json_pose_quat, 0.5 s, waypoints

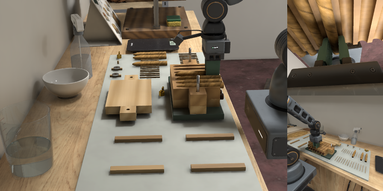R 303 -10 106, 0 0 -100, 0 -100 0, 17. Base. Camera 480 1206 557, 2 -92 -40, -100 -1 -3
{"arm": {"position": [0.303, -0.010, 0.106], "rotation": [0.001, 1.000, -0.002, 0.000], "gripper": 0.017}, "base": [0.000, 0.000, 0.000]}

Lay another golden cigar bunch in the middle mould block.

{"arm": {"rotation": [-0.001, 1.000, -0.002, 0.001], "gripper": 0.032}}
